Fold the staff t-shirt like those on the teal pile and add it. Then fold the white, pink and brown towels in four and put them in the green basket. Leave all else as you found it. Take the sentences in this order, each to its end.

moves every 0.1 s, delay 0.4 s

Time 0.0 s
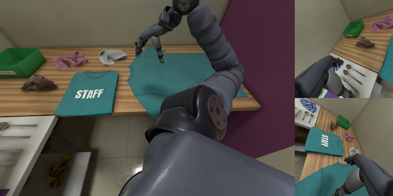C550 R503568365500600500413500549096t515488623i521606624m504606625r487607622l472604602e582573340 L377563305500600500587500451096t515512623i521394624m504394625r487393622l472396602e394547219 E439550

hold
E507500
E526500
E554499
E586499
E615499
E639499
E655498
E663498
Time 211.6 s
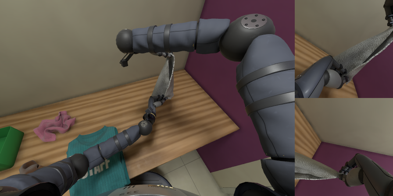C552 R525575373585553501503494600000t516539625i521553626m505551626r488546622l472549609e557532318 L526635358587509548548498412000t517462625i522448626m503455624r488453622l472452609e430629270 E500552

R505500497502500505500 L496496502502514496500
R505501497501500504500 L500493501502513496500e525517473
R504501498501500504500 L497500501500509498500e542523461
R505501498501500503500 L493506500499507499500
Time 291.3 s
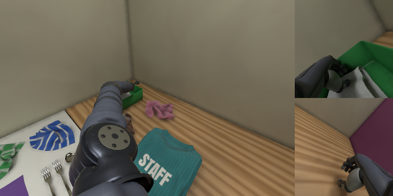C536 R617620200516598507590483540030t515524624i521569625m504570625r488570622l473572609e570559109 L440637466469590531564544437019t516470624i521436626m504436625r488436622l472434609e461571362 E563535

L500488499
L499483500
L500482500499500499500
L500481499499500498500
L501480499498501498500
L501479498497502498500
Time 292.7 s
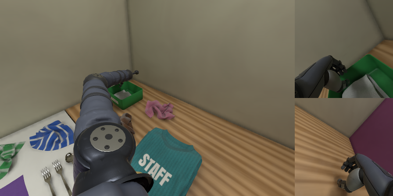C536 R617620200516598506590483540030t515524624i521569625m504570625r488570622l473572609e570559110 L443616463477594525563534430018t515470624i521437625m504436625r488436622l472434609e445560358 E563535

L511488492496505497500e490501495
L511489492496505497500e491500496
L512490492496505497500e493499497
L511493492496504497500e494500497
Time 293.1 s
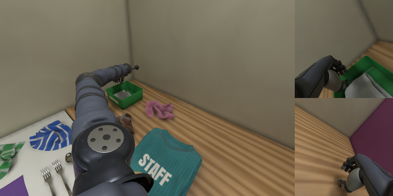C536 R617620200516598506590483540030t515524624i521569625m504570625r488570622l473572609e570559109 L448609460484597520559526424018t515470624i521437625m504436625r488436622l472434609e441558355 E563535

L510494493497504498500e496501498
L509496494497503499500
L508497495498502499500
L505498497499501499500
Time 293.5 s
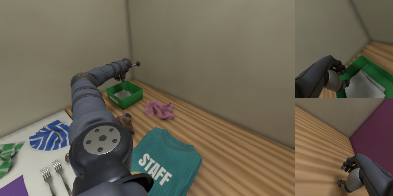C536 R617619200516598506590483540030t515524624i521569625m504570625r488570622l473572609e569559109 L453604456490598515554519418018t515470624i521437625m504436625r488436622l472434609e438558354 E563535

hold
hold
hold
L507501499499501499500t500506500i500494500m500494500r500494500l500494500
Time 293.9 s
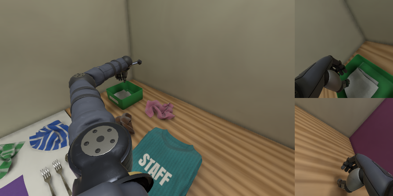C536 R617619200516598506590483540030t515524624i521569625m504570625r488570622l473572609e569559109 L456602454492599512551515416018t515470624i521437625m504436625r488436622l472434609e437558353 E563535

L514501498499502499500
L520501497499503499500
L522502497499503500500
L525503496498503499500
L527504496498503499500
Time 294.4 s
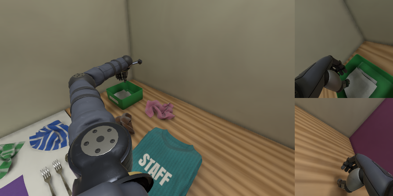C536 R617619200516598507590483540030t515524624i521569625m504570625r488570622l473572609e570559109 L457602453493599512551514415020t515471624i521436625m504435625r488435622l472433609e437558354 E563535

L529505496498504499500
L531506496497504499500
L532507496497504499500
L533508496498505498500
